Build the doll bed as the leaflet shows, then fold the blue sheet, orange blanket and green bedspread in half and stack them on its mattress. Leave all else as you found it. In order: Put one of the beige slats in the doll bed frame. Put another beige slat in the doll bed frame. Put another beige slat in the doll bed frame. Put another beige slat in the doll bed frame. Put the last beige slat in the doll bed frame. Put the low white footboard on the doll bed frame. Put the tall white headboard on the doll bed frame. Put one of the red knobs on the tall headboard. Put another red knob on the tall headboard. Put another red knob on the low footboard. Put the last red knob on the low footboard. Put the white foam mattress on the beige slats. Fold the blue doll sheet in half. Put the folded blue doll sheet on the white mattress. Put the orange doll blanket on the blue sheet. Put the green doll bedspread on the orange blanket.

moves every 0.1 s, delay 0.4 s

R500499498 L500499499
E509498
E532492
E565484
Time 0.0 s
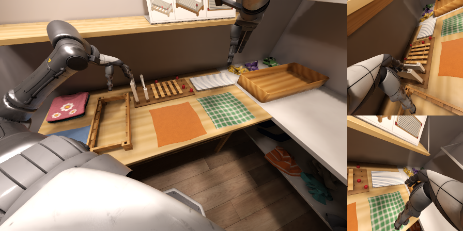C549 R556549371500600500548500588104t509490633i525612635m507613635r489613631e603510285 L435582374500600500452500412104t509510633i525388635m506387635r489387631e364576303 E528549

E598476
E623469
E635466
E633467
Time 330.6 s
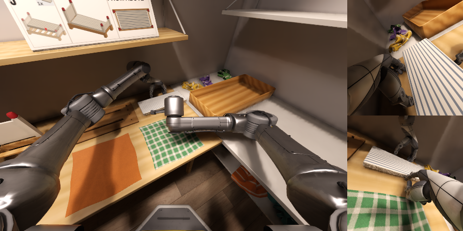C545 R493624368496600509499491600000t527585602i532623629m505543570r489540563e583589323 L473621419504600492418499443079t511496633i525401635m507402635r489401631e416576329 E500545

R500491500i501503498 L501492498
R500491500 L501491497
R500491500i500502499 L501491497
R500491500i500502499 L501491498
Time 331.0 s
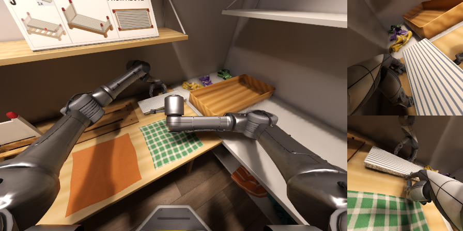C545 R493622368496599509499491600000t527585602i532624629m505543570r489540563e583588323 L473619419504600492418499443079t511496634i525401635m507402635r489401631e416575330 E500545

R500492500i500502499 L501492499
Ri500501500
Ri500501500 Li500501500
Ri501500500
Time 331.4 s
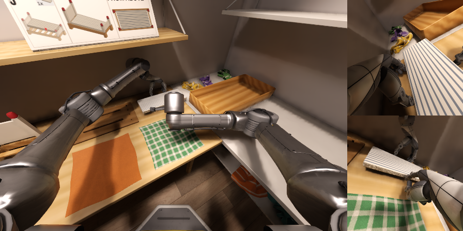C545 R493619368496599509499491600000t527585602i532623629m505543570r489540563e582587324 L473616419504600492418499443079t511497634i525401635m507402635r489401631e415573330 E500545

Ri500499500
Li499501501
Ri499497501 Li499499500
L500499498
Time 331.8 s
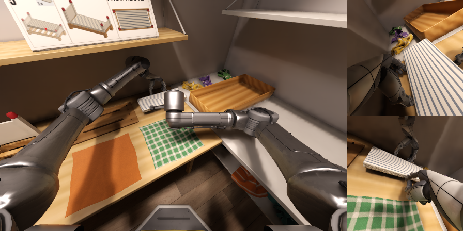C545 R493618369496599509499491600000t527585602i532622630m505543570r489540563e582586324 L473614419504600492418499443079t511497634i526402635m507402635r489401631e415573330 E500545

hold
hold
hold
hold
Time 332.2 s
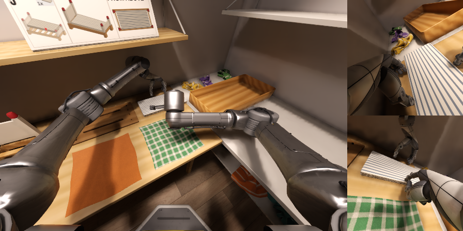C545 R493618369496599509499491600000t527585602i531619630m505543570r489540563e582586324 L473614419504600492418499443078t511496634i525402636m507402635r489401631e415573330 E500545

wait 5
R502499495 L499499502
R504499492 L497499505
R505501492 L497500506
R504503493e505501498 L497502506
R502506494e504500499 L498506504
R501508496e502504498 L499508501
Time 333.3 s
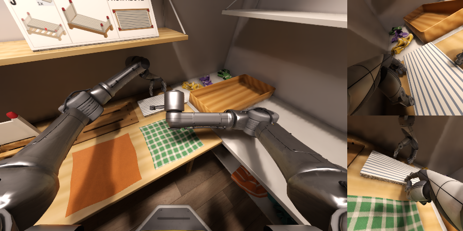C545 R494618367496599509499491600000t527585602i531619631m505543570r489540563e583587324 L473615420504600492418499443078t511496634i524401635m507402635r489401631e417572331 E500545

R501509498 L500509499
R500508500 L500508498
R499506500 L501506497
R499504501 L501503496
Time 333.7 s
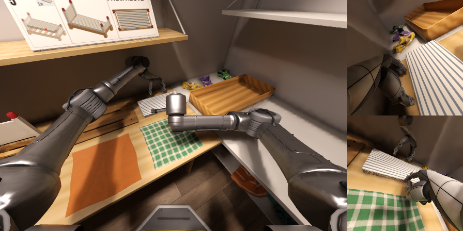C545 R495620365496599510499490600000t527585602i531619631m505543570r489540563e585588323 L472617423504600492418499443078t511496634i524401635m507402635r489401631e419572331 E500545

R499502502 L502501495
R499500502 L502500495t500501500
R499499503 L502499495
R499499503 L502499495
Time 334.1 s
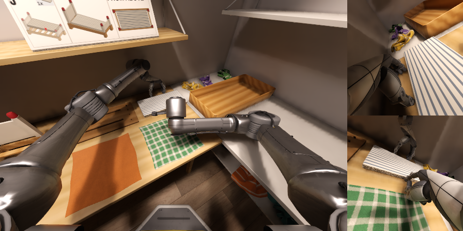C545 R495623365496599509499491600000t527585602i531619631m505543570r489540563e584589322 L472620422504600492418499443078t511496634i524401635m507402635r489401631e419574331 E500545

R499499502 L502499495i501500500
R499499502 L503499495
hold
Ri503506498
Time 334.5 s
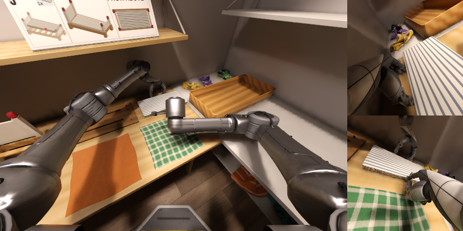C545 R494624367496599509499491600000t527585602i530615632m505543570r489540563e584589322 L472621421504600493418499443079t511497634i524401635m507402635r489401631e418575330 E500545

Ri503507498 Lt500500499
Ri503508497 Li502500500
Ri503509497
Ri503510496
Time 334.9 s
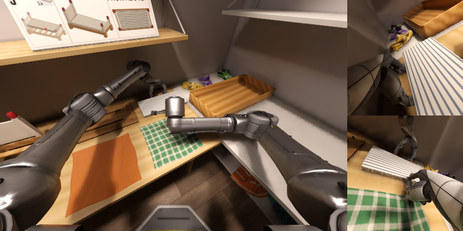C545 R494624367496599510499490600000t527585602i529613633m505543570r489540563e583589323 L473621420504600493418499443079t511497634i524402635m507402635r489401631e417575330 E500545

Ri503510496
Ri503510496
hold
Lt500501501
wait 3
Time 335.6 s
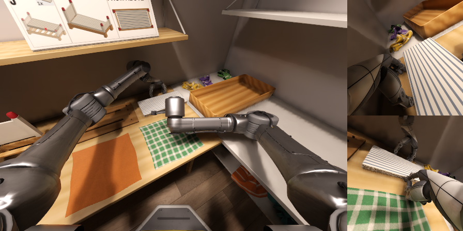C545 R494624367496599509499491600000t527585602i531619631m505543570r489540563e583589322 L473621420504600493418499443079t511496633i525401635m507402635r489401631e417575330 E500545

Ri501507497 Li500499500
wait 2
Ri501505498
Ri501504498 Li501500500
R500497500i501503498 L500498498
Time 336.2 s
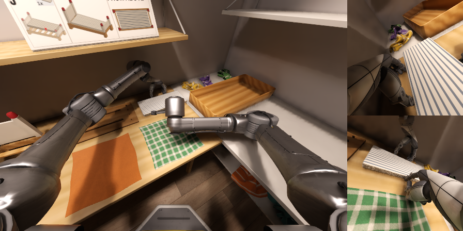C545 R494624367496599509499491600000t527585602i532621631m505543570r489540563e583589323 L473621420504600492418499443079t511497634i525401635m507402635r489401631e417575330 E500545

R500496500 L500496498
R500496499 L500495498t500500499
R500495499i500502499 L501495498
R500495499 L501495498
R500496499i500501500 L500496498
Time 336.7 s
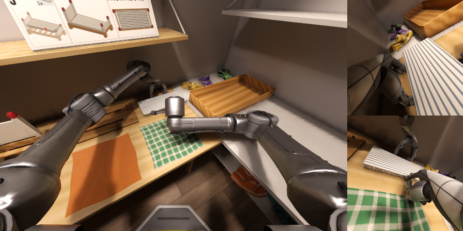C545 R494623367496599509499491600000t527585602i532621630m505543570r489540563e583589323 L473620420504600492418499443079t511497634i525401635m507402635r489401631e417575330 E500545

R500496499i500501500 L500496498
Ri501500500
Ri501500500
Ri500499500
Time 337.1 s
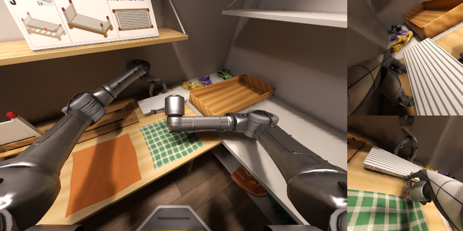C545 R494622367496599509499491600000t527585602i531621630m505543570r489540563e583588323 L473619420504600492418499443079t511496633i525401635m507402635r489401631e417574330 E500545

Lt500501501i499500500
hold
Ri500499500
Lt500499500
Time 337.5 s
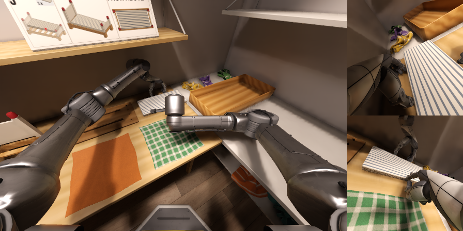C545 R494621367496599509499491600000t527585602i532620630m505543570r489540563e583588323 L473618420504600492418499443079t511497633i525401635m507402635r489401631e417574330 E500545

hold
Ri500499501
hold
hold
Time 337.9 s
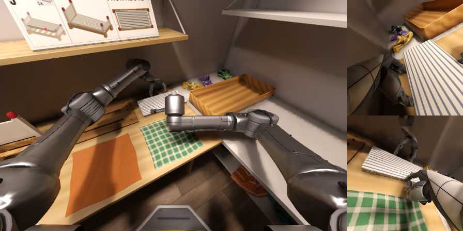C545 R494621367496599509499491600000t527585602i531618631m505543570r489540563e583588323 L473618420504600492418499443079t511497634i524401635m507402635r489401631e417574330 E500545

Ri500501500
Ri500502499
Ri501503499
hold
Ri501503499
Ri501503499 Li501500500
Ri501504498 Lt500499499
hold
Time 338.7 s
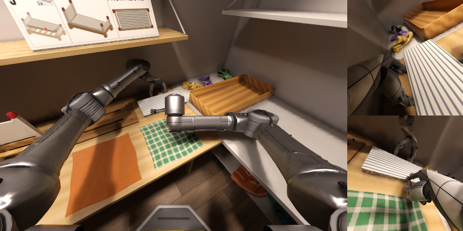C545 R494621367496599509499491600000t527585602i531617632m505543570r489540563e583588323 L473618420504600492418499443079t511497634i524401635m507402635r489401631e417574330 E500545

Li501501500
hold
Ri502504498
Lt500500501i500501500
hold
R501498499i501504499 L500498499t500500501
R501498498i501503499 L499498500
R502497496i501503499 L499497501
R503495494 L498496503
R503492495i499499501 L498493503
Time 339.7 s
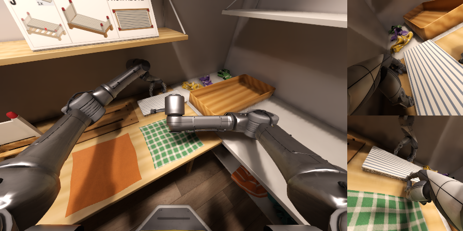C545 R494621367496599509499491600000t527585602i531618631m505543570r489540563e583588323 L473618420504600492418499443079t511497634i525401635m507402635r489401631e417574330 E500545

R502489496i499497501 L499490502
R501486497 L499488500i500499500
R500484498e501490504 L498487498
R499484500 L495487493501501501500e491494498
